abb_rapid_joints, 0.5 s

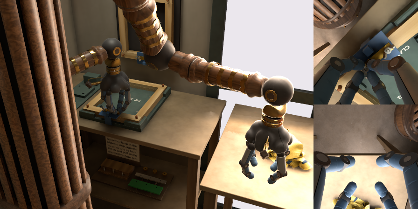R joints -17 39 113 114 145 95 25, 267 -607 137, 0 0 -100, 63 77 0, 65, tips 0 -42 179, 42 0 179, 0 42 179, -42 0 179. L joints -15 -7 -10 107 -2 -99 -58, 445 64 70, 1 0 -100, -12 99 0, 16, tips 0 18 179, 17 0 178, 0 -17 178, -17 -1 179. Torso joints 605. Base. Camera -626 -723 895, 75 41 -52, 48 -88 -1
T_ROB_R: MoveAbsJ [-17.1,38.8,112.5,113.8,144.5,95.3,24.5], vmax, fine, tool0;
T_ROB_R: g_MoveTo 64.6;
T_ROB_R: Set_thumb [0.0,-42.5,179.0];
T_ROB_R: Set_index [42.1,-0.1,178.6];
T_ROB_R: Set_middle [-0.3,41.8,178.6];
T_ROB_R: Set_ring [-42.0,0.2,178.7];
T_ROB_L: MoveAbsJ [-15.4,-7.0,-9.5,106.5,-1.5,-99.2,-58.4], vmax, fine, tool0;
T_ROB_L: g_MoveTo 15.8;
T_ROB_L: Set_thumb [0.0,18.1,178.6];
T_ROB_L: Set_index [17.4,0.1,178.2];
T_ROB_L: Set_middle [0.3,-17.4,178.5];
T_ROB_L: Set_ring [-17.5,-0.7,178.7];
Set_torso [604.7];
Set_base [0.0,0.0,0.0];

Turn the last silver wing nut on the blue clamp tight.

T_ROB_R: g_MoveTo 64.9;
T_ROB_R: Set_thumb [0.0,-42.1,178.6];
T_ROB_R: Set_index [41.5,0.0,178.9];
T_ROB_R: Set_middle [-0.3,42.1,178.7];
T_ROB_R: Set_ring [-41.7,0.3,178.8];
T_ROB_L: MoveAbsJ [-18.4,-6.8,-6.8,107.9,-0.9,-100.8,-99.8], vmax, fine, tool0;
T_ROB_L: g_MoveTo 15.5;
T_ROB_L: Set_thumb [0.0,17.7,179.4];
T_ROB_L: Set_index [15.9,1.2,177.4];
T_ROB_L: Set_middle [0.3,-17.5,178.5];
T_ROB_L: Set_ring [-16.6,-2.2,178.5];
